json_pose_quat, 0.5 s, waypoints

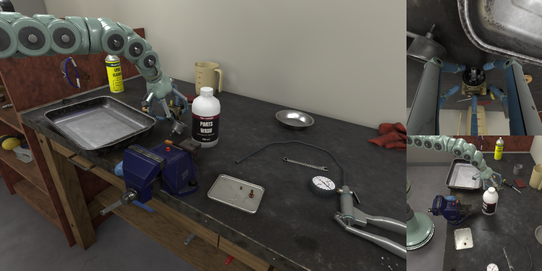R 728 -386 34, 48 -12 -87, 82 41 40, 77, tips 0 -44 191, 43 -14 191, 26 36 191, -26 36 191, -43 -14 191. Camera -115 -677 456, 84 16 -51, 21 -98 3
{"arm": {"position": [0.728, -0.386, 0.034], "rotation": [0.244, 0.537, 0.803, 0.086], "gripper": 0.077, "thumb": [0.000, -0.044, 0.191], "index": [0.043, -0.014, 0.191], "middle": [0.026, 0.036, 0.191], "ring": [-0.026, 0.036, 0.191], "little": [-0.043, -0.014, 0.191]}}

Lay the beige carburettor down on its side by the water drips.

{"arm": {"position": [0.716, -0.383, 0.053], "thumb": [0.000, -0.044, 0.192], "middle": [0.027, 0.036, 0.191], "ring": [-0.026, 0.036, 0.192]}}
